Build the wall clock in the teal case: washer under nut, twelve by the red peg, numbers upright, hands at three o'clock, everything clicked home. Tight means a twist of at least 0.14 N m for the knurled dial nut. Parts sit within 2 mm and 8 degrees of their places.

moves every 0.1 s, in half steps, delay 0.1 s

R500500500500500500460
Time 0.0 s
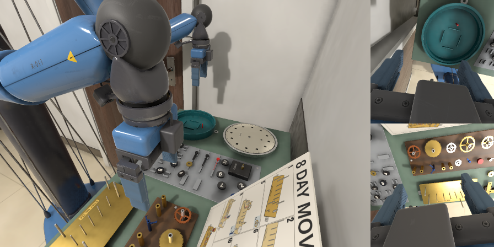C534 R486566304500600500464500407094e411525329 L513572437500600500464500407094e436537444

R478500506500494496460 L479500489500500498500
R447498514499484490460 L448502474498502496500
R423498520499476486500 L423504461498504494500
R411496520499474484460 L410504454498504494500
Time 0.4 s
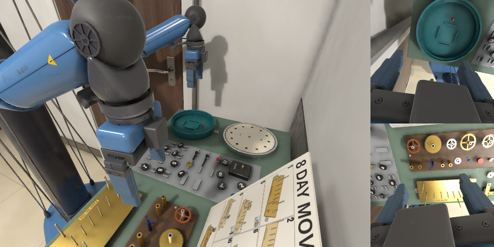C534 R479566306505600500471501404081e405530330 L506573433502600499463500407094e431539443

R409498523499474484460 L406504453496504494500
R414500524501474484460 L410506454496504494500
R418500524503474484460 L414508454498504494500
R421500524503474486469 L414508454498504494500
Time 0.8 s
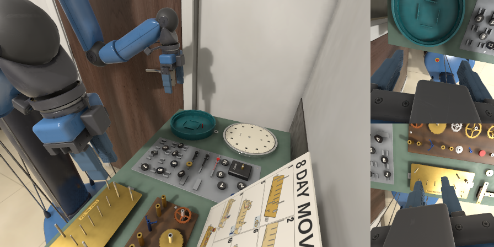C534 R458566311518598502492503400024e384542336 L485574422507600497460500408094e412545443

R421500522501474486500 L412508454496504494500
R421498522501476486500 L412508454496504494500
R421498524503478484500 L410506454496504494500
R423498522503478484500 L410506454496504494500
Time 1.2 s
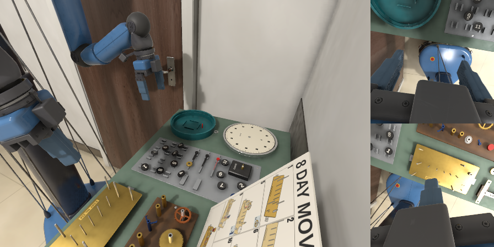C534 R441566316529595508512504401000e363546343 L465576412512599494457500410094e394547448

R425498521501476484500 L412506454496504494500
R425498521499478486500 L414506454496504494500
R435500519499482486500 L414508452496504494500
R447500516499484488500 L412508452496504494500
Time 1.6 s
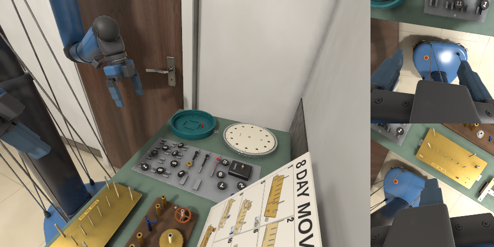C534 R424565321539591514529502404000e345546355 L446577402518598491454500411094e382545459

R467498510499488492500 L412506452496504494500
R486500505 L412506452496504494500
R498502500 L421508456496504494500
L433508463496502496500
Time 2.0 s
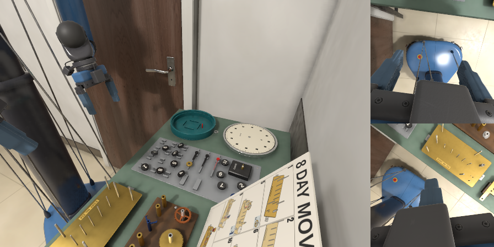C534 R418565323543589516536500407000e338544363 L426578392523597488452500412094e385544470

L456504473498502498500
L481502487
hold
L500500500
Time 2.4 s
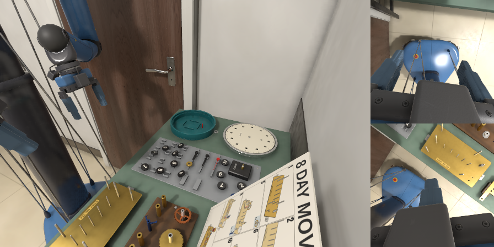C534 R418565323543589516535500407000e338544363 L418579387524596487451500413094e390544471

hold
B502499501
B507498502
B515496503
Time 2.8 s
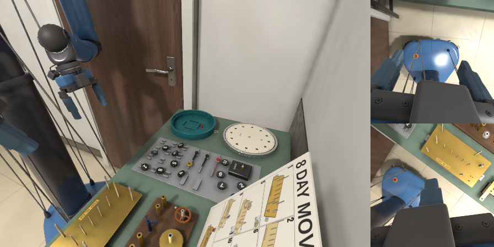C534 R418565323543589516536500407000e338544362 L418579387524596486451500413094e390544471

B522495505
B528493507
B533491508
B536490509
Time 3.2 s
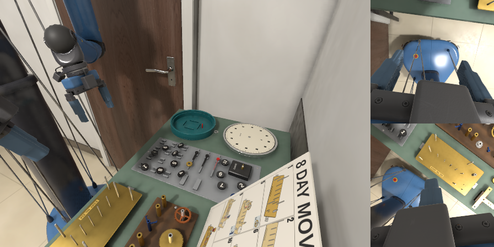C534 R428565318542589517537500407000e347544357 L427579382524596487452500412094e397544466

B538491510
B539491510
B538490509
B535490509
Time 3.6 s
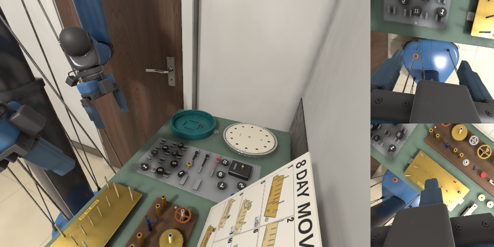C534 R446565309542589518540500408000e362544346 L443579374525596488455500411094e409544457

B532492509
B529493507
B523494505
B516496504
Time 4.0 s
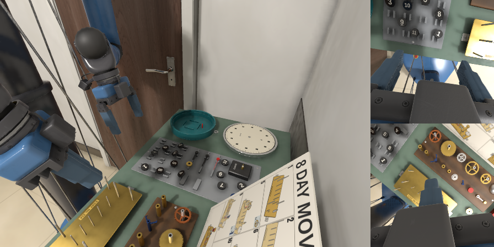C534 R460565303541589519542500409000e376544338 L456579367525596488457500410094e421544450

B509498503
hold
hold
hold
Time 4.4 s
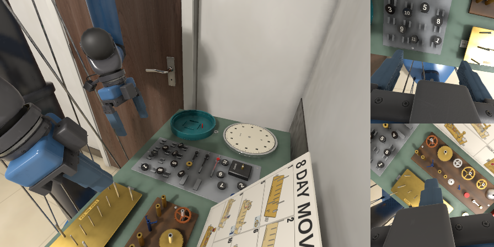C534 R464565302541589520543500410000e381544335 L459579366525596489458500409094e424544447

hold
hold
hold
R502504500 L502504500
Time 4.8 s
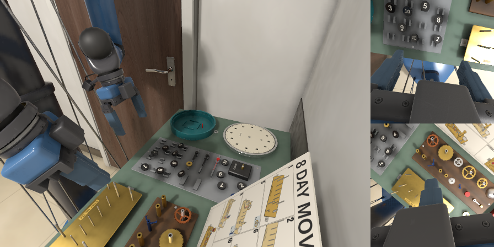C534 R463565302541589520543500410000e381544335 L458579366525596488458500409094e424544447

R500514500e500514500 L500514500e500514500
R498528500e500532500 L498530500e500532500
R498538500e500540500 L498538500e500540500
R500538500e500540500 L500536500e500540500
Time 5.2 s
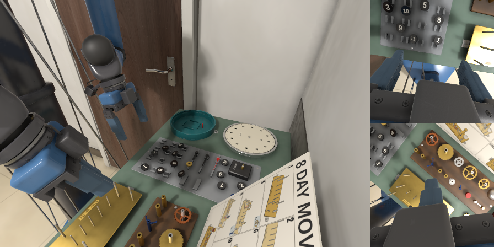C534 R463570302541589520543500410000e381547335 L458584366525596488458500409094e424547447

R500528500e502534498 L500528500e500534500
R502512500
L500502500
hold
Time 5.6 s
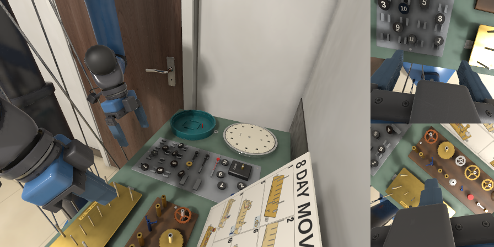C534 R464575302541589520543500410000e381554335 L459589366525596488458500409094e424554447

hold
hold
L542508493502500504471
L583516488505502508500
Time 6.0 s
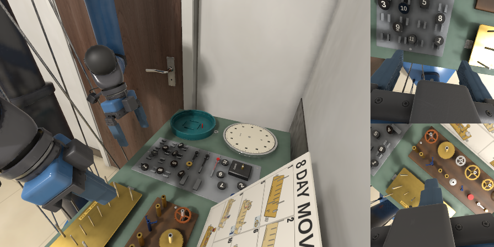C534 R463575302541589520543500410000e381554335 L459589366524596489458500409094e424554447

L601518485505502508500
L605518484505500508500
L605518484505500508500
L605518484505502508500
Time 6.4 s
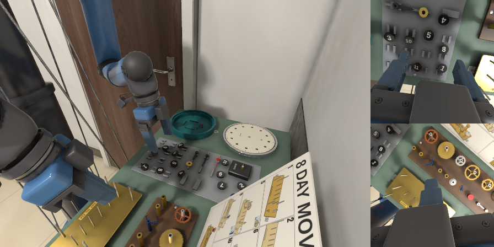C534 R464575302541589520543500410000e381554335 L482594362518598492457500410070e425556432

L605518486503502508500
L605518486505502508500
L605518484505502508500
L605518484505502508500
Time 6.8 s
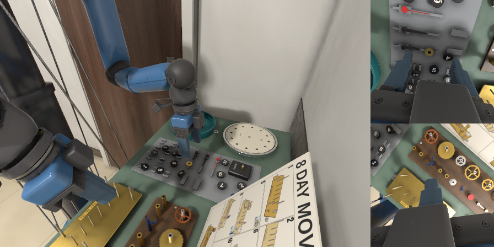C534 R463575302541589519543500410000e381554335 L505598359511599495456500410065e439556416

L605518484505502508500
L605518484504500506500
L603520485504500506500
L597524485503502508500
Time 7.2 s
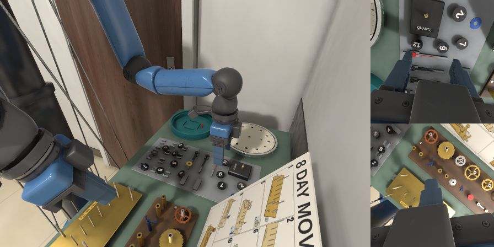C534 R464575302541589520543500410000e381554335 L529603356504600498455500411065e458550404

L575532489502502506500
L548534493
R498500500 L522522496500500500500
hold
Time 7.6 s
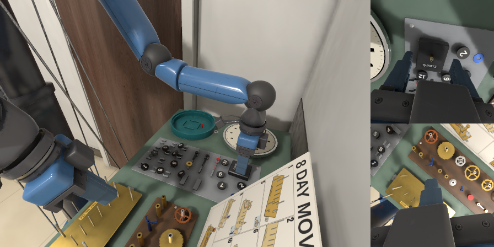C534 R464575302541589520543500410000e381554335 L543610354500600500454500411065e475539396

hold
hold
hold
hold
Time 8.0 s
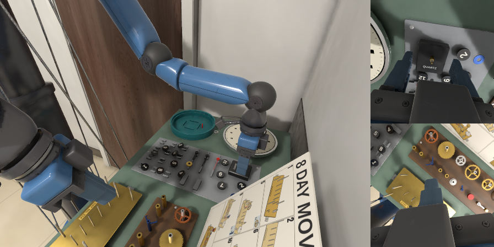C534 R463575302541589520543500410000e381554335 L543610354500600500454500411065e476539395

L498500500500500500505
L496500502
hold
hold
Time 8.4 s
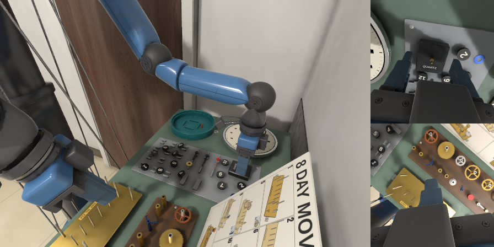C534 R463575302541589520543500410000e381554335 L543610354500600500454500411066e476539396

hold
hold
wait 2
L500522500
L500540500
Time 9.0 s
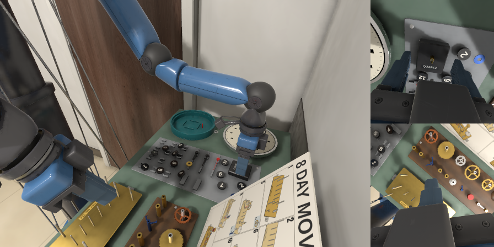C534 R463575302541589520543500410000e381554335 L543610354500600500454500411070e476539396

L500532500
L500514498
L500504498
L500500500
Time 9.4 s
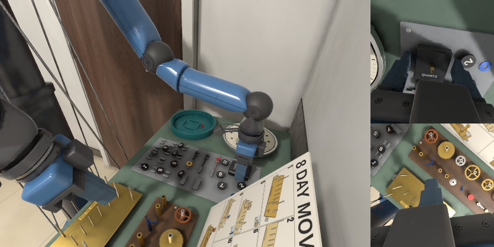C534 R463575302541589520543500410000e381554335 L543616354500600500454500411070e477538395

hold
L500500500500500500460
L500500500500500500460
L500500500500500500460
hold
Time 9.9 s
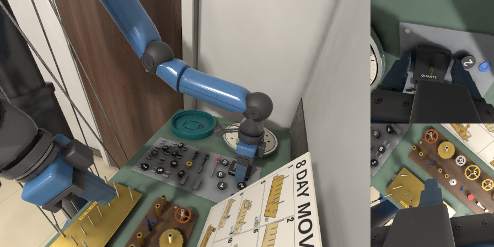C534 R463575302541589520543500410000e381554335 L543617353500600500454500411070e477538395

L498500500502500500460
L498498500500500500460
L500500500500500500490
L500500502500500500490
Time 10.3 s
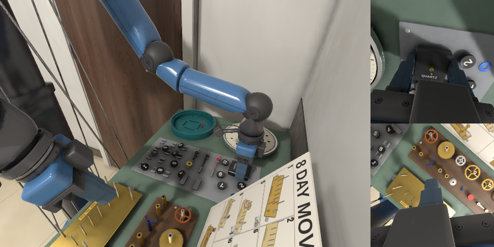C534 R463575302541589520543500410000e381554335 L543617354500600500454500411055e477538395

L500498500500500500490
hold
hold
hold
hold
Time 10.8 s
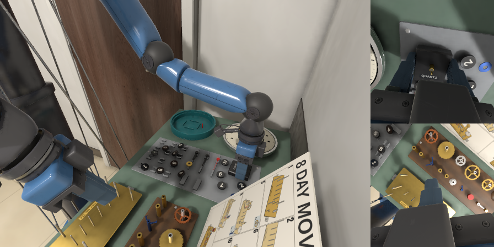C534 R463575302541589520543500410000e381554335 L543617354500600500454500411055e477538395

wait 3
L498500502
hold
hold
L500498500
hold
L500496500
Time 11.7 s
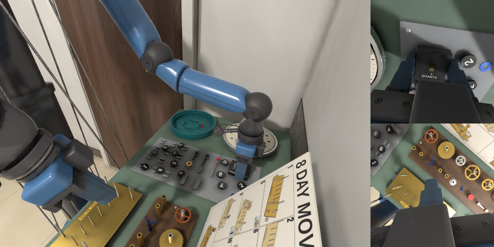C534 R463575302541589520543500410000e381554335 L543617354500600500454500411055e477538395

L500480500
L498462504
L487450521
L473448544500498502500
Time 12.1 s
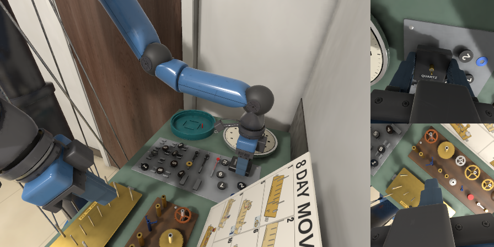C534 R464575302541589520543500410000e381554335 L543611355500600500454500411055e476539396

L463464567
L454486582
L450496588
L450500588502498500500
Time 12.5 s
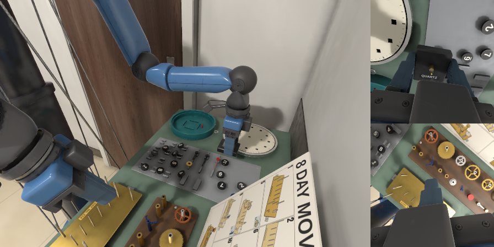C534 R463575302541589520543500410000e381554335 L534604370500600500455500411055e465548406

L450502588
L450500588
L452500588500498500500
L452500588
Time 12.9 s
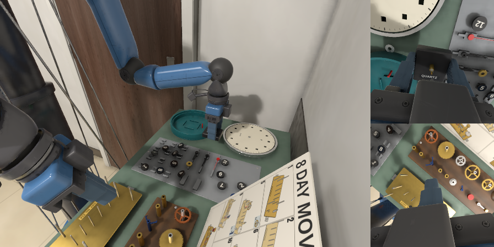C534 R463575302541589520543500410000e381554335 L523604390500600500456500410055e450554416

L450500586
L450502586502498502500
L452504586
L456508581
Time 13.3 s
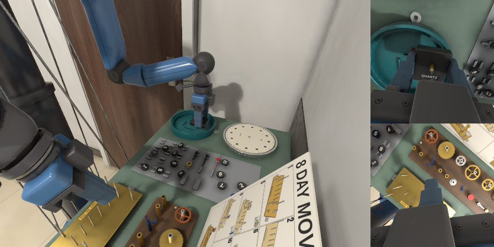C534 R463575302541589520543500410000e381554335 L512604409500600500457500410055e436557423

L464518563
L477524540500498500500
L489516521
L498506506
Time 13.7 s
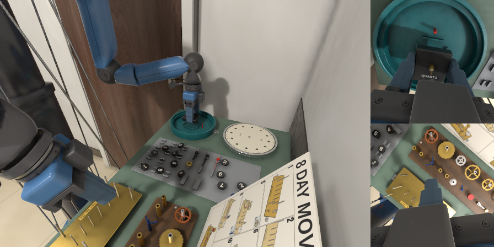C534 R463575302541589520543500410000e381554335 L505608421500600500458500409055e426557425

hold
hold
L502506500503500492500
L504516500505502486500
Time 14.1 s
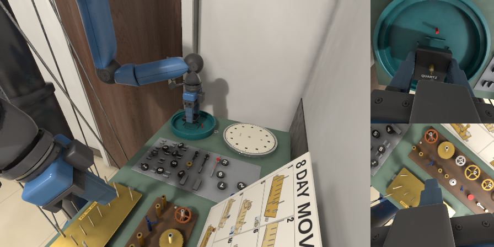C534 R463575302541589520543500410000e381554335 L505609422501600500458501409055e426557425

L502520500505502486500
L502518500503500490500
L500514500502500494500
L500512500
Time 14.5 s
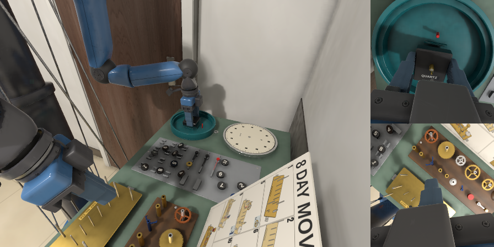C534 R463575302541589520543500410000e381554335 L506613422510599503458507410055e421556425

hold
L496502498
L494500498
L496500498
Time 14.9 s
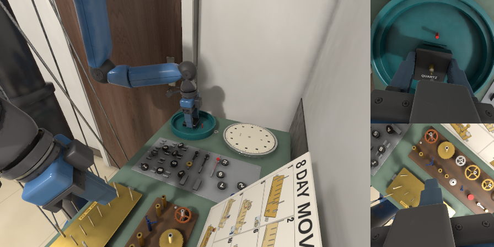C534 R464575302541589520543500410000e381554335 L505615421510599503458508410055e420556425

L496502498496500506500
L498506500495500512500
L500506500495500512500
L502504500497500510500
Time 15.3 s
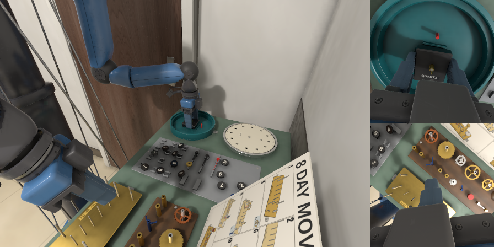C534 R463575302541589520543500410000e381554335 L505616421505600501457503410055e421556425

L502504500
hold
L500500500
hold
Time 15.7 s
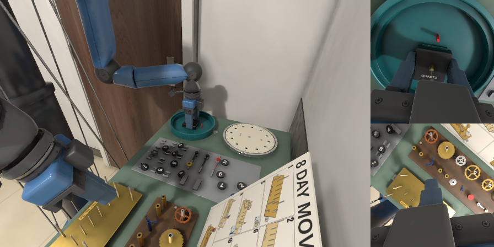C534 R463575302541589520543500410000e381554335 L505616421501600500457501410055e424557425

hold
L500500500498500500510
L500500500498500500509
hold
hold
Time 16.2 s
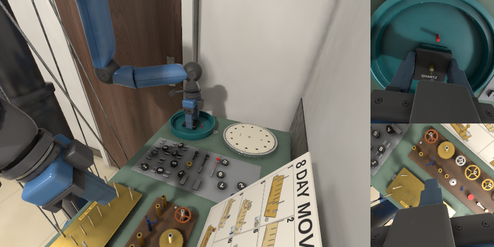C534 R463575302541589520543500410000e381554335 L505616421501600499457500410055e424557425

hold
hold
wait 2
L500480500
L498458496500498500470
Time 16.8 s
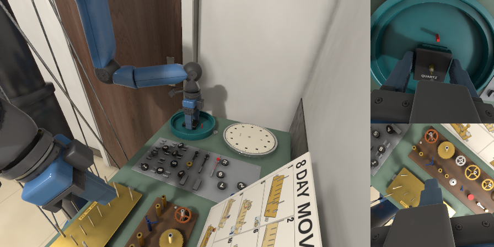C534 R463575302541589520543500410000e381554335 L505616421501600499457500410064e424557425

L492450478500494500500
L487452455500488500500
L481468431500484502500
L476484416500482502500
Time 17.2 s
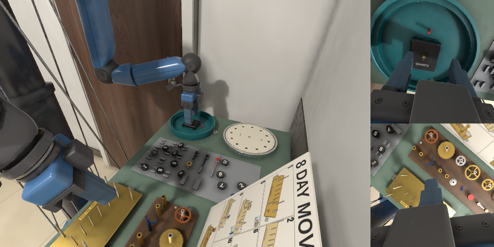C534 R463575302541589520543500410000e381554335 L504606416502600499462500407054e423556425

L473494410500482500500
L473500410500480502500
L473502410498480502500
L473500410498480500500
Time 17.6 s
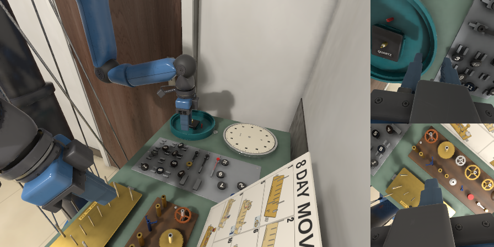C534 R463575302541589520543500410000e381554335 L498604397501600501476501403034e424557427

L475500410498480500500
L475502408498482502500
L475508410498482502500
L476514416500482502500
